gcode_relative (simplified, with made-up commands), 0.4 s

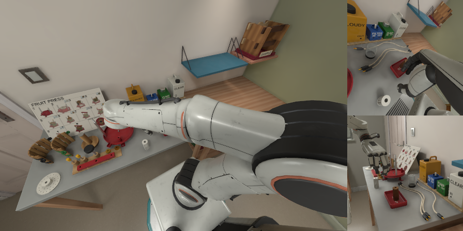R 380 32 133, 1 -1 -100, 35 -94 2, 47, tips 21 32 177, 34 100 178, 9 101 178, -14 57 93, -31 56 84. Camera 8 119 666, 57 -32 -76, -48 -88 0

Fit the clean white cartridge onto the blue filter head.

G91 G1 X-18.2 Y61.1 Z-2.6 A0.0 B-0.1 C2.8 S47.2
